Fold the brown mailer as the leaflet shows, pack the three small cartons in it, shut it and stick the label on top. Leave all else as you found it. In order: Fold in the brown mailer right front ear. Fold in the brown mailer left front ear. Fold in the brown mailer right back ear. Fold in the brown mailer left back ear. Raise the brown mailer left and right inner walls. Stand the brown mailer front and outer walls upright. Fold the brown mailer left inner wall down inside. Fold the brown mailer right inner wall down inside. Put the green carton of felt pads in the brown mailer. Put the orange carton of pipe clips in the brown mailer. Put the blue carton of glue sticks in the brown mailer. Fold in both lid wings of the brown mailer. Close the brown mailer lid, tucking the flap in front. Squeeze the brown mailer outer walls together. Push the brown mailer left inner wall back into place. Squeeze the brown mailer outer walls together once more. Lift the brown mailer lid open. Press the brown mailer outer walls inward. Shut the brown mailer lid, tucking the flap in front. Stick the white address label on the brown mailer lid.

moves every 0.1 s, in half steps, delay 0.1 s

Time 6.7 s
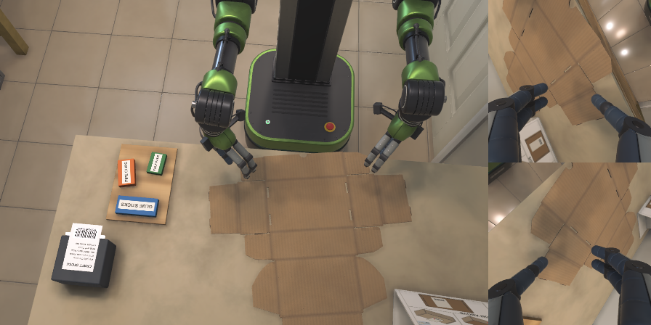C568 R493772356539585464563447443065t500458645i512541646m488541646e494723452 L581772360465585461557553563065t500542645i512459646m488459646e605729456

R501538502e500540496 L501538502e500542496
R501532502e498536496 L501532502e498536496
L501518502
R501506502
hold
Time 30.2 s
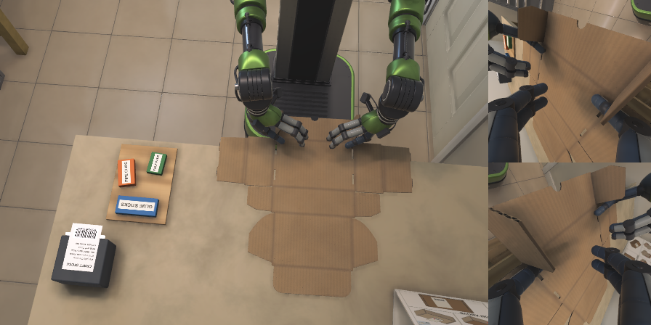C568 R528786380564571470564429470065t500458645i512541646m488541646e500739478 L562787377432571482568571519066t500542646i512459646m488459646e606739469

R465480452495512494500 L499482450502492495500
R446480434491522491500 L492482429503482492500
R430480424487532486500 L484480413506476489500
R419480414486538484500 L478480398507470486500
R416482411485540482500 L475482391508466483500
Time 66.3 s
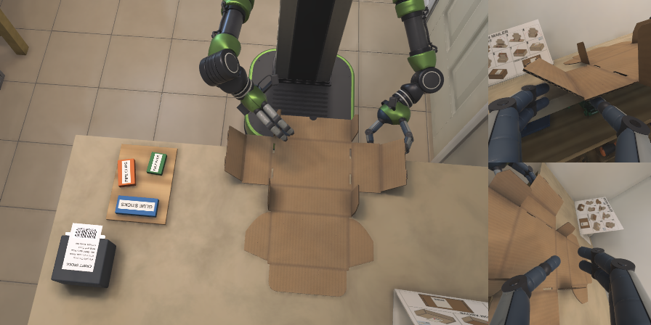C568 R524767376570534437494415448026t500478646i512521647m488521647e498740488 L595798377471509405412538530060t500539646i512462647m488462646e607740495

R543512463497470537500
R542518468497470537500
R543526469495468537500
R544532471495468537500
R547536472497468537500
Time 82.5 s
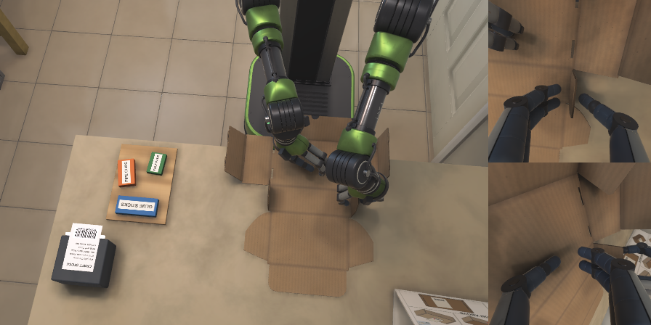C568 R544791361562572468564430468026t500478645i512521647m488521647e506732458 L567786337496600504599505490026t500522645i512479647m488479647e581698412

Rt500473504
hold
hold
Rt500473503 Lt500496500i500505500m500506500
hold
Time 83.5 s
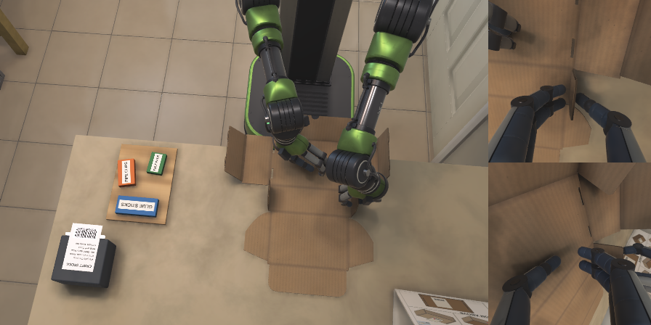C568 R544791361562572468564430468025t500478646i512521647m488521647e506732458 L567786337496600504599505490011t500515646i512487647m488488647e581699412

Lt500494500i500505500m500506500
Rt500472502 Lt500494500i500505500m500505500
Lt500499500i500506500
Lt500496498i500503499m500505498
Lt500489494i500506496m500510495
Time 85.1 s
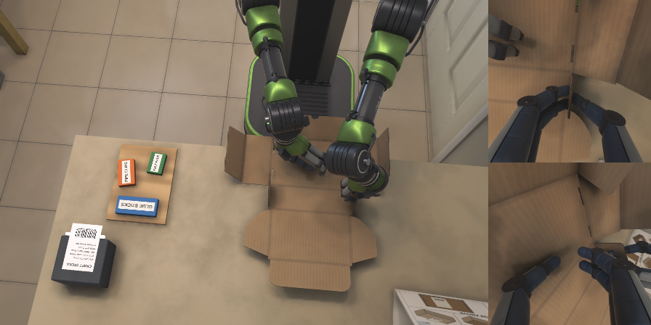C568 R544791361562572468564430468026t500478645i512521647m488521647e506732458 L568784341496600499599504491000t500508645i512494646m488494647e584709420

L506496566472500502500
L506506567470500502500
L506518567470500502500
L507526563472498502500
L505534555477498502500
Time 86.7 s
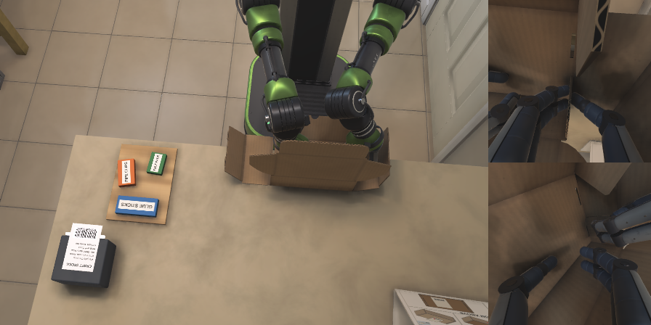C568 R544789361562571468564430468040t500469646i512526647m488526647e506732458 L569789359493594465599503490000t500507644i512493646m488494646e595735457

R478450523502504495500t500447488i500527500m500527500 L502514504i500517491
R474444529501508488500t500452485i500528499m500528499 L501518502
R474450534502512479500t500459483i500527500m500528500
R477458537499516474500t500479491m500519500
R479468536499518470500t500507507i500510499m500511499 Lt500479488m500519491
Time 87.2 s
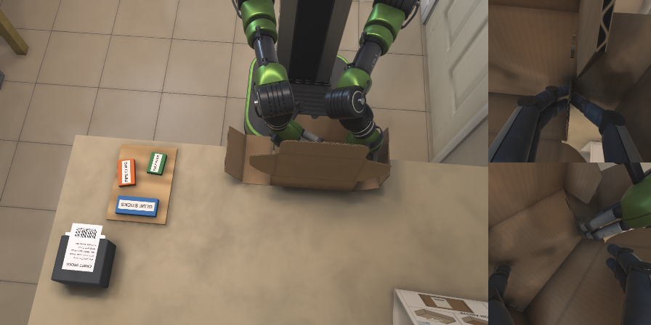C568 R539777367566566464555425464126t500400630i512571647m488571647e503735466 L569789359493594465599503490000t500507644i512493646m488494646e595735457

R481478535499518470500t500522514
R483484534499518470500t500522513
R484488533499518470500i500501500
R483490534499518470500t500506503
R482490532499518470500
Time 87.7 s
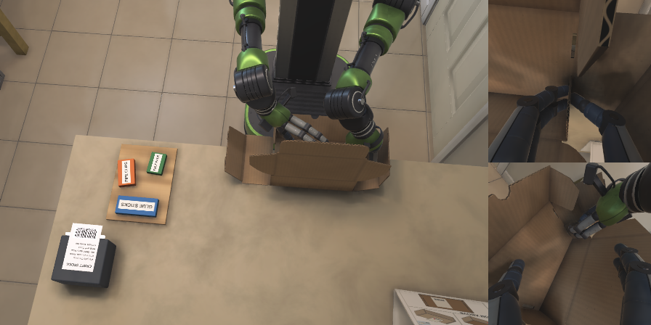C568 R536774373573552455535416459126t500423644i512574646m488574646e500738475 L569789359493594465599503490000t500507644i512493646m488494646e595735457

R484490533499520468500
R484490533498520470500
R484490533498520470500
R484490533499518470500
R484492533499518470500
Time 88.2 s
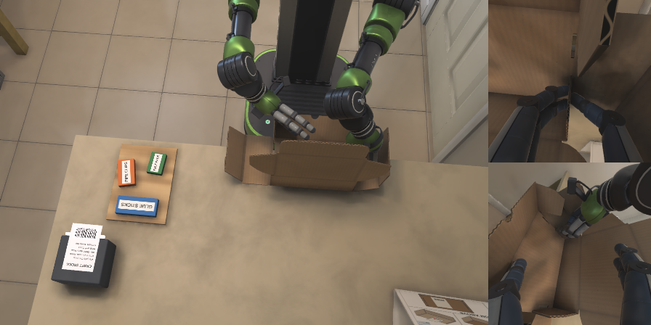C568 R533771380575535444510410457126t500425645i512574647m488574646e499740488 L569789359493594465599503490000t500507644i512493646m488494646e595735457

R484490533499518470500
R484490533498520470500
R484490533499520470500
R486492533499520470500
R486490533499518470500
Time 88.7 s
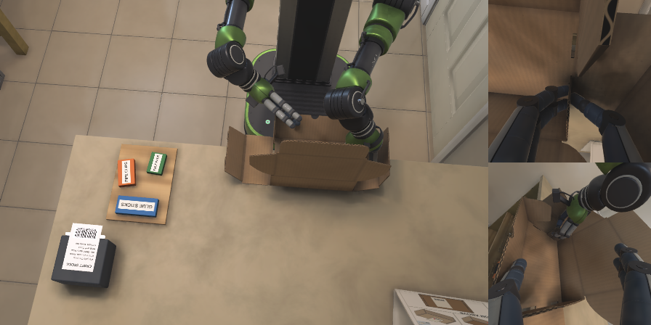C568 R529769386573519434484411457126t500425645i512574647m488574646e500740499 L569789359493594465599503490000t500507644i512493646m488494646e595735457

R486492533498518470500
R484492533498518470500
R485496535498520470500
R485502535499518470500
R488518536500514471500
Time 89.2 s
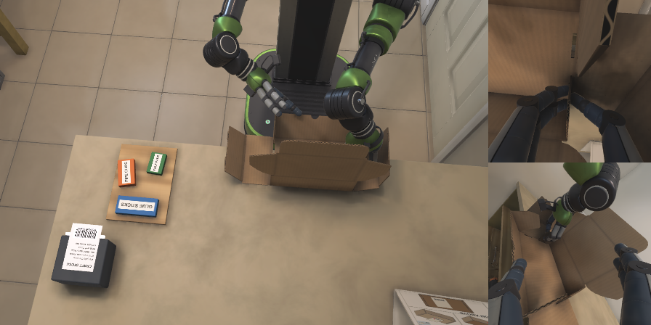C568 R525767394564501423457417463126t500425645i512574647m488574646e504739512 L569789359493594465599503490000t500507644i512493646m488494646e595735457

R490534531499508474500
R495546522499508483500
R497548508499508494500
R500542496
R501532484
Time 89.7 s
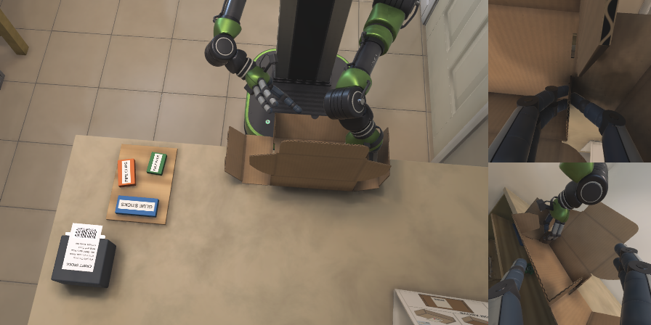C568 R524774398560494420446423466126t500425645i512574647m488574646e505738515 L569789359493594465599503490000t500507644i512493646m488494646e595735457

R501522478
R500514476
hold
hold
hold
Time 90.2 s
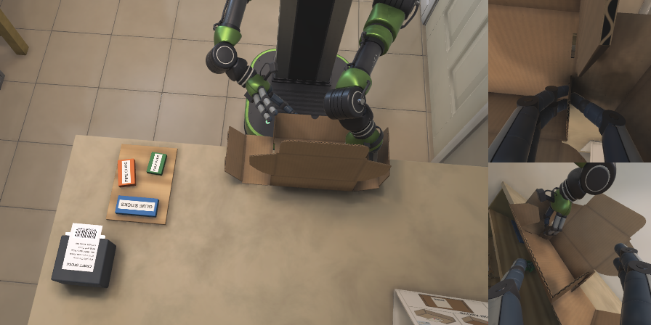C568 R523778394559494419446423466126t500425645i512574647m488574646e504739511 L569789359493594465599503490000t500507644i512493646m488494646e595735457

hold
hold
hold
R501500497
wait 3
R500500489511496495500
R498498477524490491500
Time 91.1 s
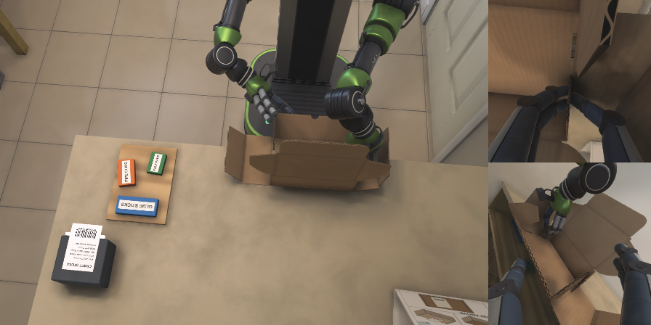C568 R523778394559494419447423466126t500425645i512574647m488574646e504739511 L569789359493594465599503490000t500507644i512493646m488494646e595735457

R496496467534484487500
R496496462538482487500
R499498459541480488500
R501498458541480488500
R501500458542480490500
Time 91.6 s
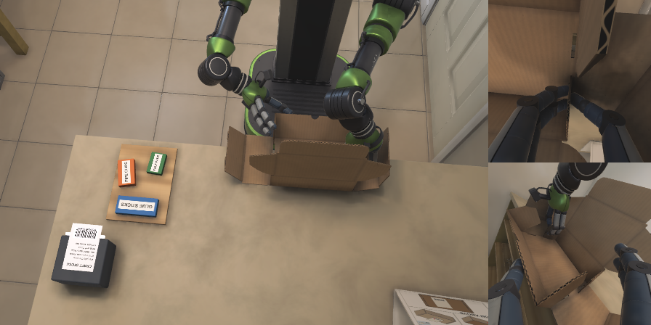C568 R523778387568508427445439443126t500424645i512574647m488574646e499740495 L569789359493594465599503490000t500507644i512493646m488494646e595735457

R503504459540482491500
R505506458541482493500t500502501
R505506458541482493500
R506508460541482494500
R505510463540484495500t500503501
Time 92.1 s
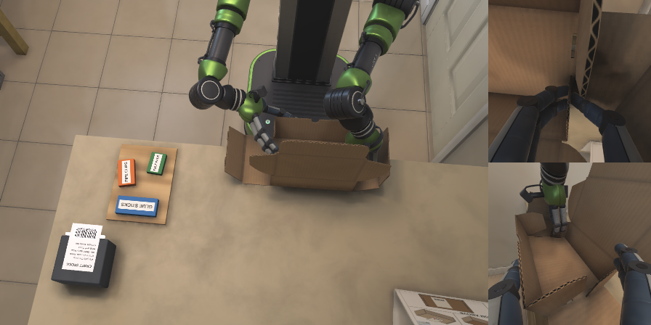C568 R523779380577521440451460423126t500423645i512574647m488574646e495739480 L569789359493594465599503490000t500507644i512493646m488494646e595735457

R507510473532490494500t500503502
R508510483525498493500t500503502
R507512492520506491500
R509512496517510490500t500503501
R509514496514514492500t500503501
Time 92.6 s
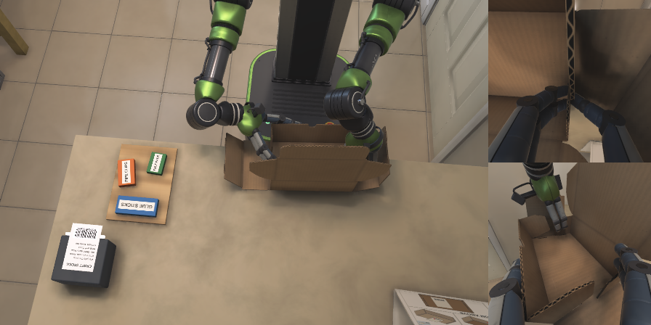C568 R524781375582529451454481413126t500424646i512574647m488575646e492735466 L569789359493594465599503490000t500507644i512493646m488494646e595735457

R509518496511518495500m500499501
R508524494509518496500
R506528495509518496500
R506528495509516496500t500503501m500498501
R505528496509514496500m500497501
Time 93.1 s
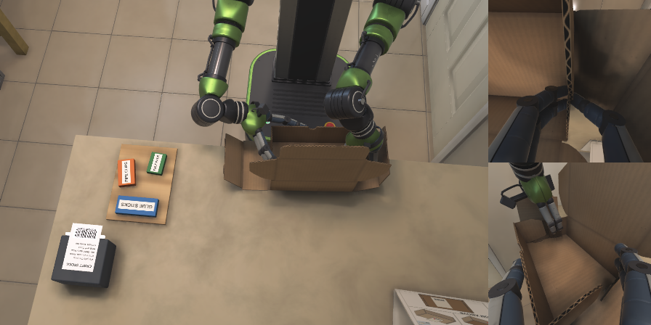C568 R526781373578528444446483417126t500424646i512574647m488575646e493736469 L569789359493593465599503490000t500507644i512493646m488494646e595734456

Rt500504501
hold
hold
hold
R501524497514510492500m500497502
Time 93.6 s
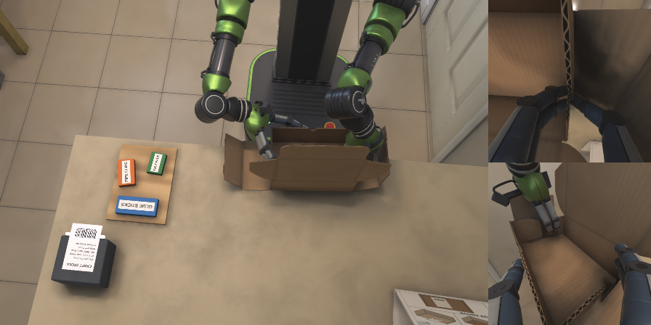C568 R527782373574528440443480420126t500424645i512574647m488575646e494737472 L569789359493593465599503490000t500507644i512493646m488494646e595734456

R503524497514514492500t500505502m500496502
R506524495514518492500
R506524495514518492500
Rm500501499
R502498495502508495500m500502499 L502516505
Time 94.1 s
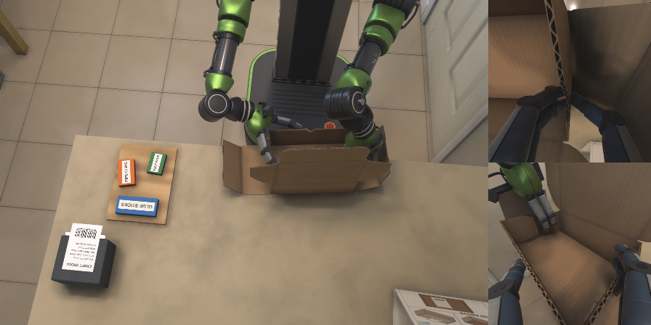C568 R528785372570530435436485424126t500425645i512574647m488571648e495738474 L569790358493594465599503490000t500507644i512492646m488494646e595735456

Rm500503498
Rm500504498
Rm500504498
Rm500505498
R501496502491504500500t500503502 L502518505
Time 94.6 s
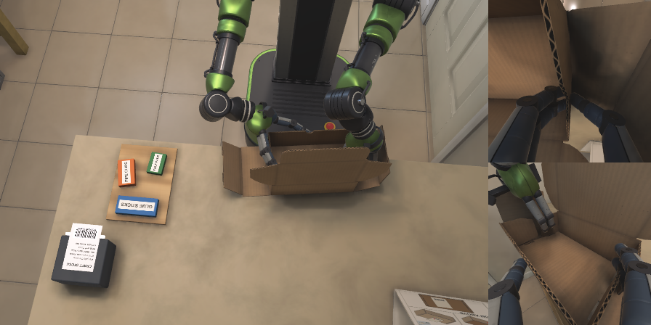C568 R528785372570529434435487425126t500425645i512574647m488572647e495738475 L569790358493594465599503490000t500507644i512492646m488494646e595735456

R500490509478502499500m500504499 L502520505
R500486515464500499500m500504499
R500484520456494500500m500501500 L502522505
R500482520453490504500m500498501 L502524505
R498482521455486507500
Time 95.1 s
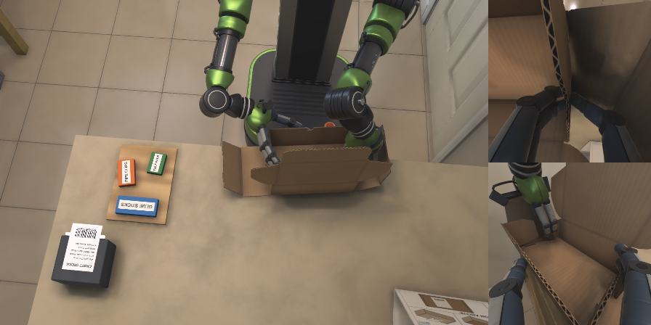C568 R528783374571516431437472428126t500426646i512574647m488577646e495738478 L569790358493593465599503490000t500507644i512492646m488494646e595735457

R495484522457486511500t500502501
R487484525456488515500
R477484528459490521500t500502500m500499500
R465484529462494524500
R455488527470498525500t500501500
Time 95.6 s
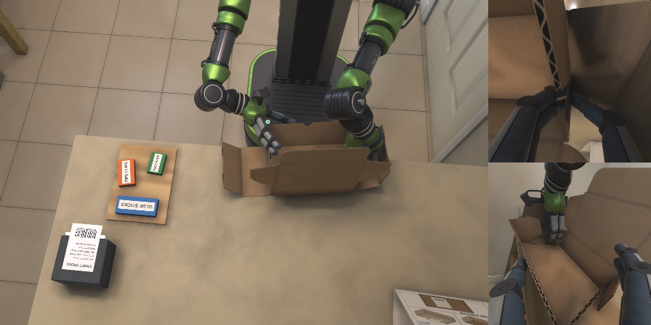C568 R525779380576503435447444436126t500427646i512574647m488574647e496739482 L569790358493593465599503490000t500507643i512492646m488494646e595735456

R444490521476500524500
R451494507490498518500t500499500
R466496489510492508500t500498499
R487498471527486501500
R499500463536484497500
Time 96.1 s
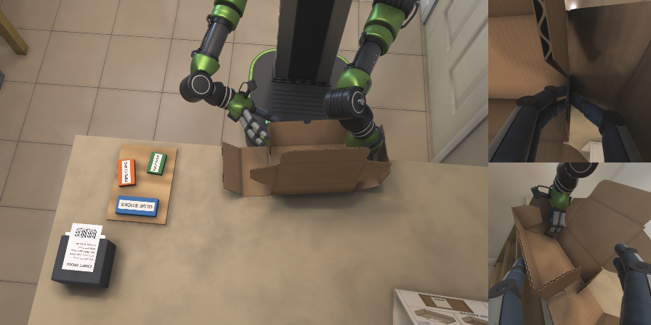C568 R516777382578507437457433439126t500425646i512574647m488574647e495739485 L569790358493593465599503490000t500507643i512492646m488494646e595735456

R507502462540482495500
R511504462540482495500
R516504462540482495500
R518506461540484497500t500502501
R521508464537486499500
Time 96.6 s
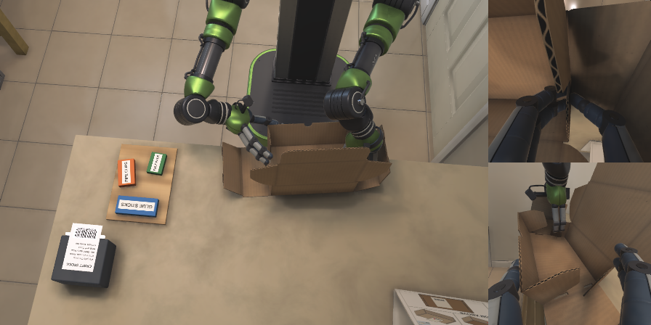C568 R517778374585520452464455418126t500423645i512574647m488574647e490735467 L569790358493593465599503490000t500507643i512492646m488494646e595735456

R522510466530490499500
R519508474522496499500t500503502
R513504485513498500500
hold
hold
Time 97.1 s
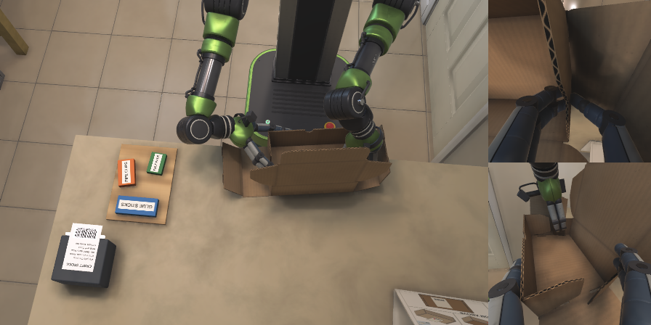C568 R520780369588527461469471410126t500425646i512574647m488574647e487728452 L569790358493593465599503490000t500507643i512492646m488494646e595735457

hold
R500504496499498498500
R499506494499494498500
R501508493504494494500
R504510494512496492500
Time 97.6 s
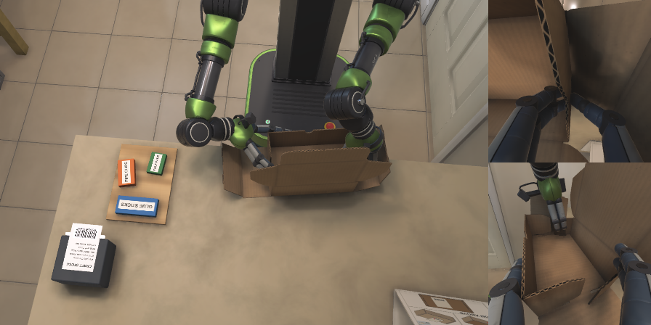C568 R520781369589527463470472409126t500425646i512574647m488574647e487727450 L569790358493593465599503490000t500507643i512492646m488494646e595735456

R509514496521498493500t500501500
R512514497526498495500
R513516499525502497500
R511522500522506501500
R509524500
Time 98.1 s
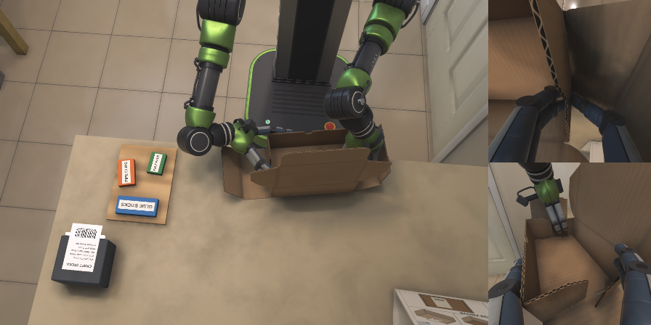C568 R521781368590526466470483406126t500426646i512574647m488575646e485721442 L569790359493593465599503490000t500507643i512492646m488494646e595734456

Rt500500499
hold
Rm500498501
hold
Rt500501501
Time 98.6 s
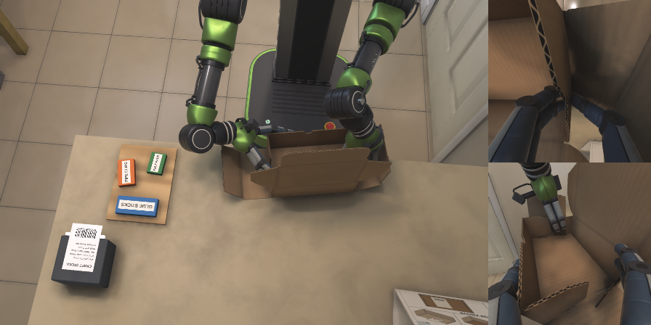C568 R522782367589529465469481407126t500425644i512574647m488575646e486723444 L569790359493593464599504490000t500507643i512492646m488494646e595734456

R505522502517502494500m500497501
R507522501517508494500m500497502
R509524500517512494500
R511524500515514495500
R511524500515512495500t500502502
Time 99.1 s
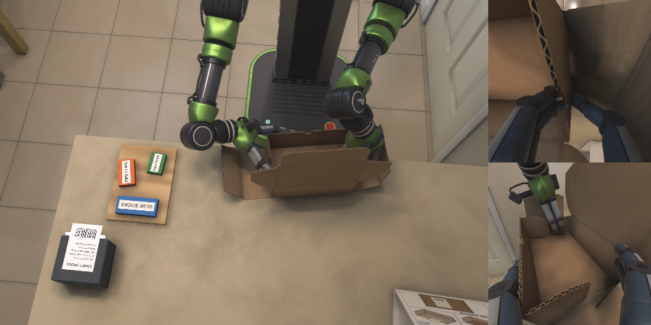C568 R523782367587529461465481408126t500424645i512574647m488576646e487725447 L569790359493593465599504490000t500507643i512492646m488494646e595734456

Rt500503502m500496502
R504522500516504493500t500504502m500495502
Rt500505502m500494502
Rm500493502
Rt500505502
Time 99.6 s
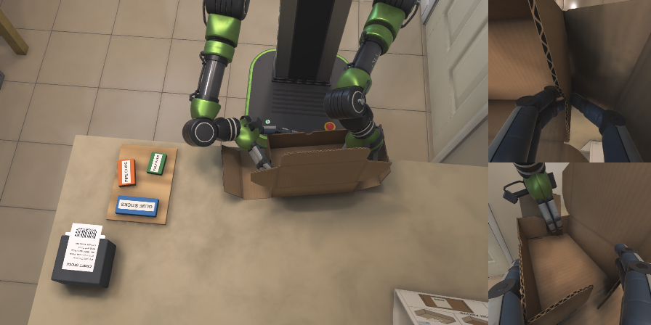C568 R523782367586529458462480410126t500423645i512574647m488576646e488727450 L569790359493593465599504490000t500506643i512492646m488494646e595734456

hold
R506522499515508493500t500505502m500494503
R508522499515512493500
R510524498513516494500t500505502m500493503
R510524498513516494500
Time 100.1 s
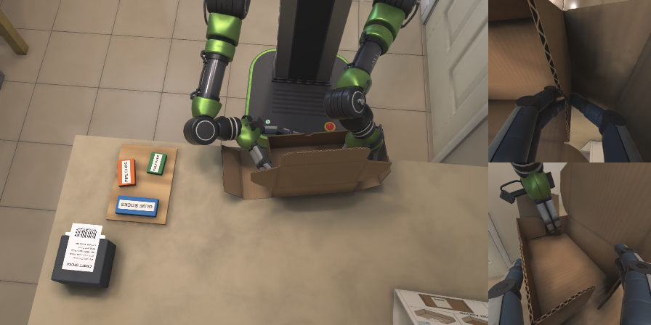C568 R524782367584529455459480411126t500424645i512574647m488576646e489728452 L569790359493593465599504490000t500507643i512492646m488494646e595734456

hold
R506522499
Rt500506502m500492503
hold
hold
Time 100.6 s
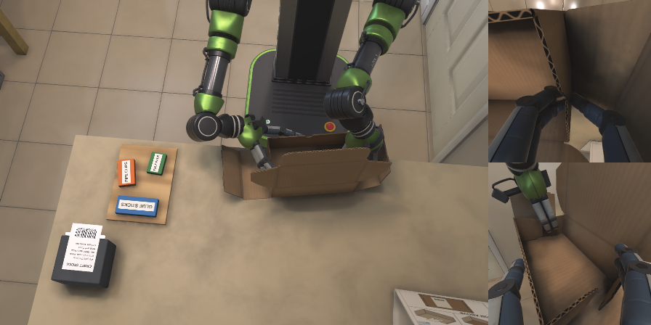C568 R525782366582529451455479413126t500424645i512574647m488575646e490730455 L569790359493593465599504490000t500507643i512492646m488494646e595734456

L502518504t500489495i500510496m500510496
L500512504t500501500i500501500m500501500
Rt500507503m500491504 L497508503t500502500i500499500m500499500
L497500503t500502500i500498500m500497500
L494480501t500503500i500497500m500496500
L490460502t500508500i500492500m500490500
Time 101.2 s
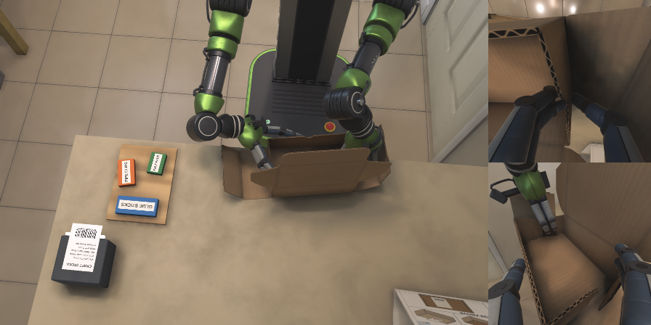C568 R525782366582529451455479413126t500425645i512574647m488575646e490731456 L569790359494594466599503490002t500510644i512490646m488492647e595735456

L484440507501496506500t500519501i500484500m500482500
Rm500490504 L481426515500492513500t500529500i500478500m500479500
Rm500489504 L483428525497486523500t500522501i500479500m500478500
L484440533497482532500t500512500
L489454538496478539500
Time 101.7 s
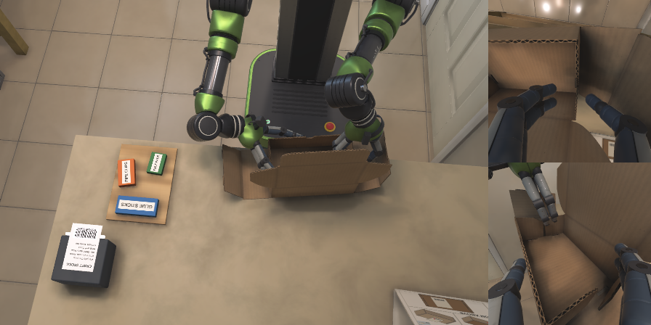C568 R525782366582529450454479413126t500425646i512574647m488575646e490731456 L566778362489593465599509494049t500536645i512469647m488470647e595735458

L492468541497478541500
Rm500489504 L494474540496476544500
L494480540496476544500
L494482540496476544500
L497484541497476541500
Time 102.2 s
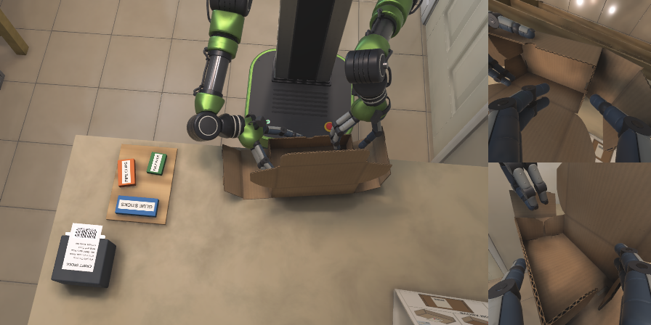C568 R525782366582529450454479413126t500425646i512574647m488575646e490731456 L564770371469585458592538509060t500539645i512462646m488462647e601738467

L499486540497478541500
L500488539497478541500
Rm500489504 L503492540496476544500
L506494541496476544500
Rm500488504 L510500542496476544500
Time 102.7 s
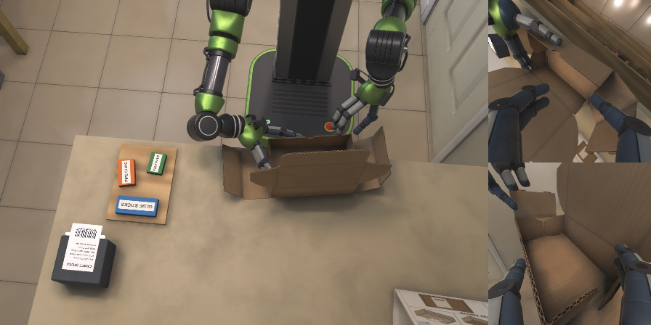C568 R525782366582529450454479413126t500425646i512574647m488575646e490731456 L563766379453572449574564522060t500539645i512462646m488462647e607740480

L512502541495476542500
L516506539495476542500
L518510540497476541500
L522512538507480539500
Rt500505502 L524512538517484536500
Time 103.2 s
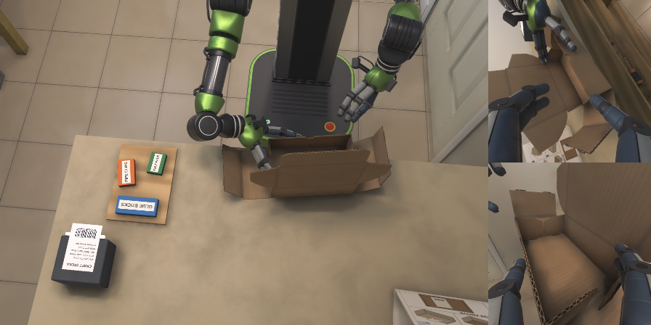C568 R525782366582529450454479414126t500425646i512574647m488574646e490731456 L566766388443554438546583530060t500539645i512462646m488462647e613739498

L522510534525492535500
L523512531529496535500
L520512524526500532500
L518512516520502528500
L516512510513502525500
